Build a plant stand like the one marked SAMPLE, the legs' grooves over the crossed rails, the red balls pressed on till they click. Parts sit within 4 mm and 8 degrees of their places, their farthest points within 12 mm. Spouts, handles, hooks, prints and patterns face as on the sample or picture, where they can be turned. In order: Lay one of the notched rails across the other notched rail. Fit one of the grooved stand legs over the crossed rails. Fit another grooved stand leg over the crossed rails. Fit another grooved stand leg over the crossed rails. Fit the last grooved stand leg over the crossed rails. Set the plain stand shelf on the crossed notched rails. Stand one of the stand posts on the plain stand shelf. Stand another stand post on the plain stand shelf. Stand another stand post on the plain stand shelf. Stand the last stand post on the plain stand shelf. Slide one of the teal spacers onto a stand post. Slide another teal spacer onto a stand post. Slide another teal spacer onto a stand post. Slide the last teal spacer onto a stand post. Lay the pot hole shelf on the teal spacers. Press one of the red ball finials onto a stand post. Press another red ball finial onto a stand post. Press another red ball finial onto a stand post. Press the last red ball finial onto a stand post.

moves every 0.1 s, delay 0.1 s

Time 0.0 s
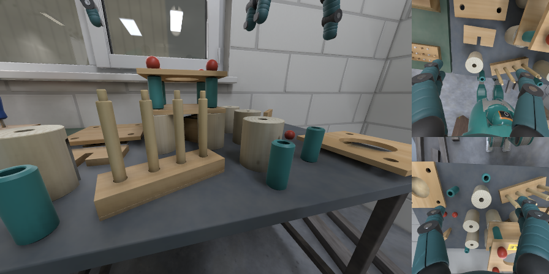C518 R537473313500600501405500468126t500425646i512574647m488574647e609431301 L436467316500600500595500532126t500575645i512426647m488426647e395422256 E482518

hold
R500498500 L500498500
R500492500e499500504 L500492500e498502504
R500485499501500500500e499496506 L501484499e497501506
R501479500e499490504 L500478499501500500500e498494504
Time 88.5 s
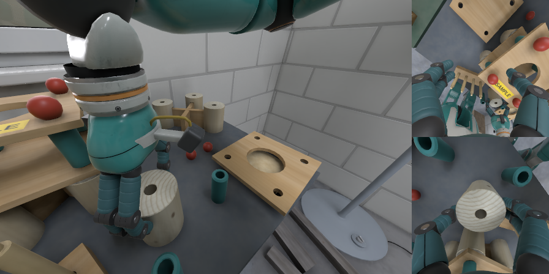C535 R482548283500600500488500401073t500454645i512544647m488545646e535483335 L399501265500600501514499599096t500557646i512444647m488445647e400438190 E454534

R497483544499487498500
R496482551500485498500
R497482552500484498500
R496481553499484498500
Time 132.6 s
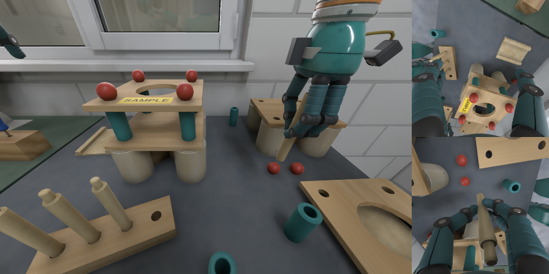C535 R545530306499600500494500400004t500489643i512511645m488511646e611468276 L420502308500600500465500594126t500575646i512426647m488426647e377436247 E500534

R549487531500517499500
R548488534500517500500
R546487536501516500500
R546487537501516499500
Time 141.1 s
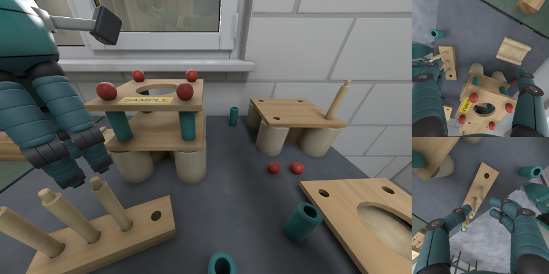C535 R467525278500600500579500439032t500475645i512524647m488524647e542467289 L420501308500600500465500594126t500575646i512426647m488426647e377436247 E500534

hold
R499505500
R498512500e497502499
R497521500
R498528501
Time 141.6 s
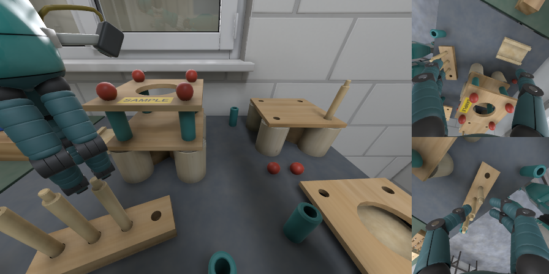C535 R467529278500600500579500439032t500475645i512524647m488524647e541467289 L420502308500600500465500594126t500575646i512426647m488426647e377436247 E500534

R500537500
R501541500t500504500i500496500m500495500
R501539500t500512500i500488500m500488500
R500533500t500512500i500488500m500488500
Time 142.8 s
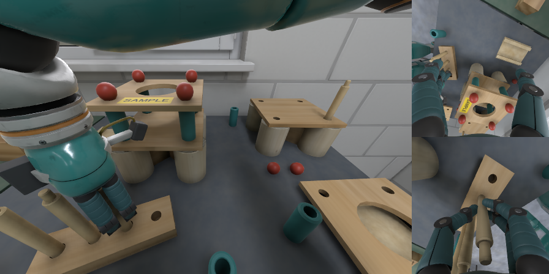C535 R466554278500600500579500439004t500489644i512511645m488510645e540482287 L420502308500600500465500594126t500575646i512426647m488426647e377436247 E500534

R500494500t500521489i500483493m500484493
R500486500t500520489i500484493m500485493
R500475500t500519490
R500467500t500518491m500485494
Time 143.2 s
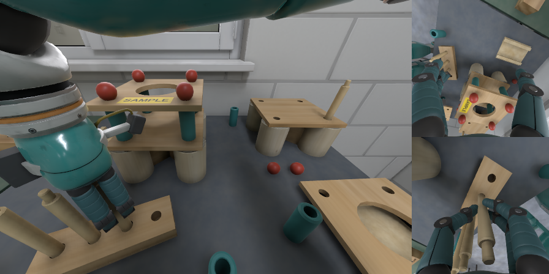C535 R467550278500600500579500439004t500490644i512512645m488510645e540480287 L420502308500600500465500594126t500575646i512426647m488426647e377436247 E500534

R499459500i500485494
R500454501500501499500m500486494
R504456502500502499500
R510464504500503500500t500517492i500486494
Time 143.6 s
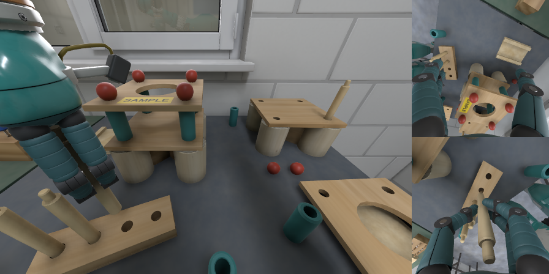C535 R467532278500600501579500438005t500489644i512512646m488511646e541471289 L420502308500600500465500594126t500575646i512426647m488426647e377436247 E500534

R524478509500506500500t500516492m500487494e524485506
R537490513500510500500
R548496518500513500500t500515493i500487495m500488495
R554498521500515500500
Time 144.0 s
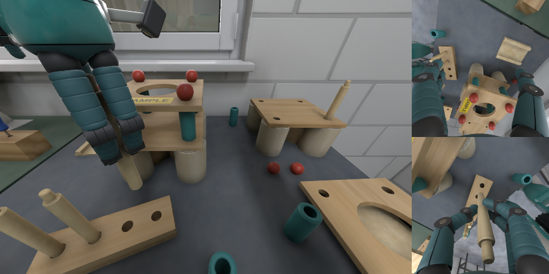C535 R479523283500600501571501430005t500489644i512512646m488510646e551465291 L420502308500600500465500594126t500575646i512426647m488426647e377436247 E500534

R558498522500516500500
R558499522499516500500
R558499523499517499500
R555498525500517499500e550494487
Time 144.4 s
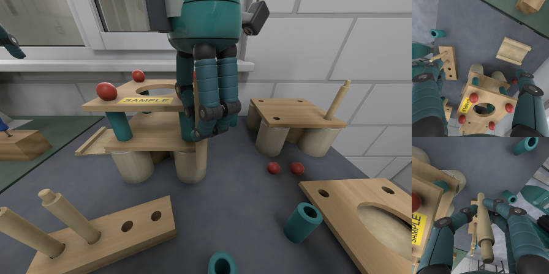C535 R503523293499600500552501415005t500489644i512511646m488510646e576465291 L420502308500600500465500594126t500575646i512426647m488426647e377436247 E500534

R553498531500517499500t500514493i500488495m500489495e546493485
R550499536500516500500t500514494m500490496e538495485
R545499541500516500500i500489495
R541498545500516500500
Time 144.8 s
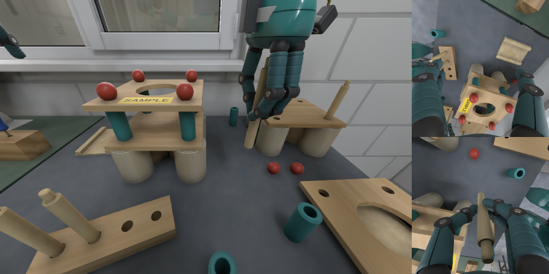C535 R526522307500600500529501404005t500489644i512511646m488511646e596463285 L420502308500600500465500594126t500575646i512426647m488426647e377436247 E500534

R540498547500517499500
R538498547500516499500t500513494
R537498548501516500500t500512494i500490496m500491496
R535499545501515500500
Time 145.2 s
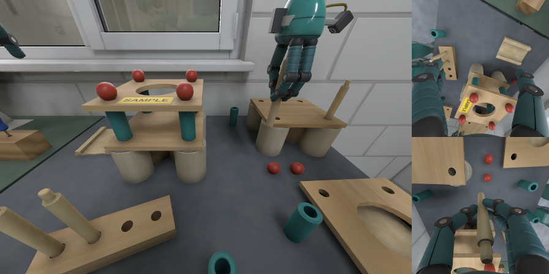C535 R542521328500600500505500400005t500489645i512512646m488511646e602463282 L420501308500600500465500594126t500575646i512426647m488426647e377436247 E500534

R530499538500513499500
R523500529500510499500t500512495
R514503518501506500500
R507506509501503500500
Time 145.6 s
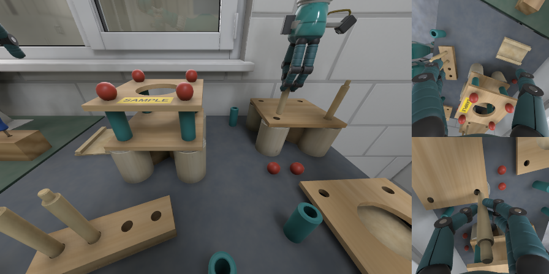C535 R554521343500600499487500401005t500489645i512512646m488511646e600463283 L420502308500600500465500594126t500575646i512426647m488426647e377436247 E500534

R503505503
hold
hold
R500500500
hold
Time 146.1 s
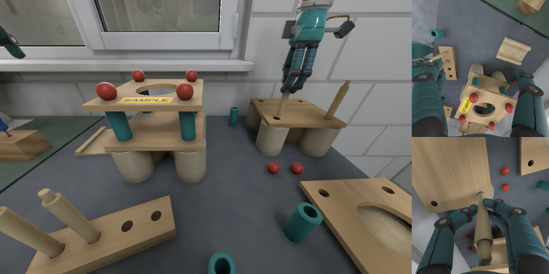C535 R556523344500600500486500401005t500489645i512512646m488511646e600464283 L420502308500600500465500594126t500575646i512426647m488426647e377436247 E500534

hold
R498503501
R497507501499500501500
R498510500
R499511500e500502500
R500512500
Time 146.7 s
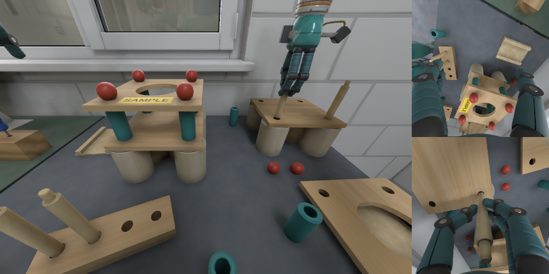C535 R555525345499600499485499401005t500489645i512512646m488511646e599466284 L420502308500600500465500594126t500575646i512426647m488426647e377436247 E500534

R500513500
R500515499
R500516499
R500519499
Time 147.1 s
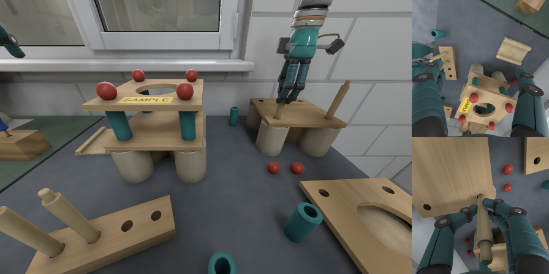C535 R555530345499600499486499401005t500489645i512511646m488511646e599467284 L420501308500600500465500594126t500575646i512426647m488426647e377436247 E500534

R501522500
R502521500t500513494
R501518499500500500500
R501513499
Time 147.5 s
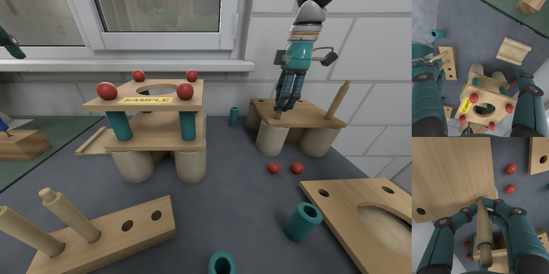C535 R555536345499600500486499401005t500489645i512511645m488510645e598470284 L420502308500600500465500594126t500575646i512426647m488426647e377436247 E500534

Rt500514493i500489496m500490496
hold
Rt500515493
Ri500488495m500489496
Rt500516492i500487495
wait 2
R501504499
R501502500t500513494i500490496m500491496
R502501500t500504498i500497499m500497499
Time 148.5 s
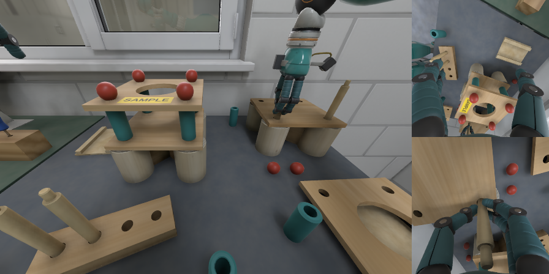C535 R555538345499600500486500401005t500489644i512511645m488510645e599471284 L420502308500600500465500594126t500575646i512426647m488426647e377436247 E500534

R502500500t500499500i500501500m500501500
Rt500498500i500502500m500502500
Rt500497500i500503500m500503500
Rt500496500i500504500m500504500
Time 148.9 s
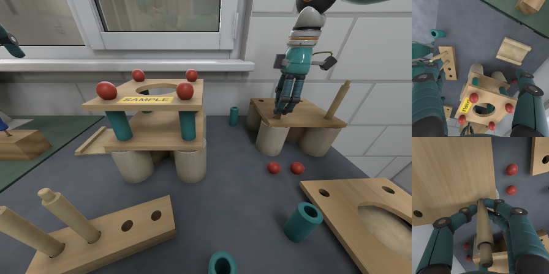C535 R555538344499600500486499401009t500487645i512513646m488512646e599471283 L420501308500600500465500594126t500575646i512426647m488426647e377436247 E500534

R501499500t500490500i500511500m500511500
R500494500t500491501i500509501m500512501
R499486500t500493501m500509501
R499474500m500503501
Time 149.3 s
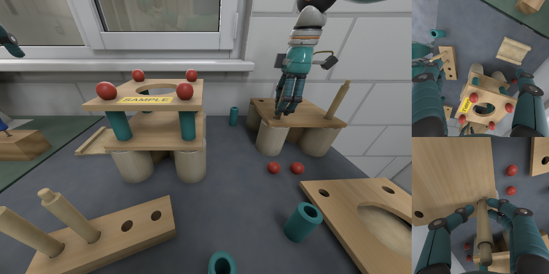C535 R555537344499600500486500401026t500479645i512521646m488521646e599471283 L420501308500600500465500594126t500575646i512426647m488426647e377436247 E500534

R499464500
R499455500t500499500m500499500e500475500
R499453499
R499460499
